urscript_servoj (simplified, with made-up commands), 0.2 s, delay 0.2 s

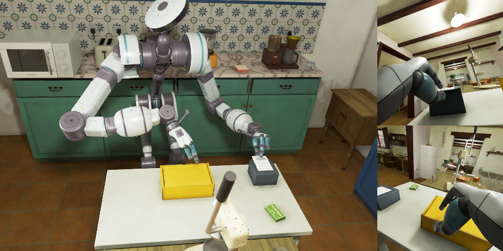R joints 84 40 -82 133 9 -77 103, 603 50 117, 25 41 -88, 97 -7 24, 23, tips 21 27 153, 22 88 155, 9 54 92. L joints 7 23 21 113 -58 21 109, 619 405 82, 82 -39 -42, -51 -16 -84, 0, tips 21 -42 154, 24 -72 156, 9 -55 92. Torso joints 435. Base. Camera 1706 -340 1034, -81 26 -53, 28 96 4
right: servoj([1.4669, 0.6971, -1.4373, 2.3151, 0.1514, -1.3404, 1.7898])
right: rq_move(205)
right: set_thumb([0.021, 0.027, 0.153])
right: set_index([0.022, 0.088, 0.155])
right: set_middle([0.009, 0.054, 0.092])
left: servoj([0.1202, 0.3953, 0.3655, 1.9735, -1.0136, 0.3727, 1.9022])
left: rq_move(254)
left: set_thumb([0.021, -0.042, 0.154])
left: set_index([0.024, -0.072, 0.156])
left: set_middle([0.009, -0.055, 0.092])
set_torso([0.435])
set_base([0.000, 0.000, 0.0000])

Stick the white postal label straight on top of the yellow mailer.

right: rq_move(206)
right: set_thumb([0.022, 0.028, 0.153])
right: set_middle([0.009, 0.054, 0.093])
left: servoj([0.1286, 0.3999, 0.3569, 1.9686, -1.0161, 0.3651, 1.9030])
left: rq_move(255)
left: set_thumb([0.021, -0.049, 0.153])
left: set_index([0.025, -0.065, 0.155])
left: set_middle([0.009, -0.055, 0.093])
set_base([0.000, 0.000, -0.0002])
